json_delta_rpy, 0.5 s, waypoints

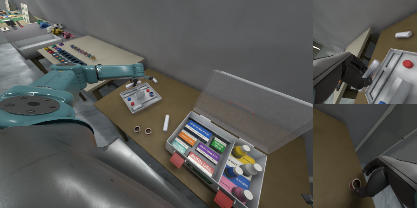R 387 -414 64, 1 0 -100, 63 -78 0, 52, tips 15 13 125, 21 80 125, 4 80 125. L 495 543 109, -9 24 -97, -53 -84 -15, 18, tips 15 -31 124, 21 -63 125, 4 -64 125. Base. Camera 131 47 592, 50 39 -77, 62 -79 0

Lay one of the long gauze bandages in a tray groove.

{"right": {"position": {"x": 0.0, "y": 0.0, "z": -5.0}, "rotation": {"roll": -0.1, "pitch": -0.1, "yaw": 0.1}, "thumb": {"thumb_x": -0.1, "thumb_y": 0.0, "thumb_z": 0.0}, "index": {"index_x": -0.1, "index_y": -0.1, "index_z": 0.0}, "middle": {"middle_x": 0.0, "middle_y": 0.1, "middle_z": 0.0}}, "left": {"position": {"x": -18.2, "y": 31.8, "z": -54.4}, "rotation": {"roll": 0.7, "pitch": -1.6, "yaw": 12.2}, "grip": 0.17, "thumb": {"thumb_x": 0.0, "thumb_y": -1.0, "thumb_z": -0.2}, "index": {"index_x": 0.0, "index_y": 0.3, "index_z": -0.7}, "middle": {"middle_x": 0.0, "middle_y": 0.1, "middle_z": -0.4}}}
